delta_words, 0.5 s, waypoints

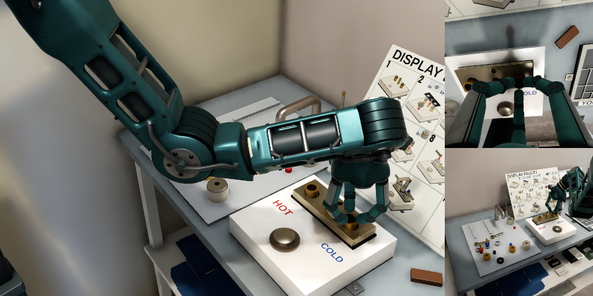R 199 600 615, 1 100 1, -6 2 -100, 18, tips 0 -17 152, 15 9 153, -15 8 152. Base. Camera 693, -2 59 80, 100 4 0

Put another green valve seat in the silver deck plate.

R right 2 up 6 away 3 tipnear 1 ccw 2 tipright 1 open 7t500496500i503502500m496503500 B500500500
